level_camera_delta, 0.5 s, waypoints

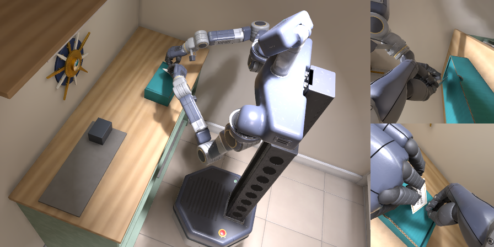R 91 1125 1257, -4 100 8, -99 -5 10, 0, tips 13 43 123, 22 51 125, 4 53 126, -12 51 122, -28 53 110. L 95 1107 1173, -49 65 58, -47 36 -81, 0, tips 13 -47 122, 21 -51 126, 4 -51 125, -12 -47 122, -27 -49 109. Base. Camera 1234, 11 78 61, 99 -14 0

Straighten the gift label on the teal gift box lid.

R500500500t502502500i499499499m500499500r500500500l500500500 L503501501490476488500t503494497i499506498m500503499r500500500l500500500 B500500500
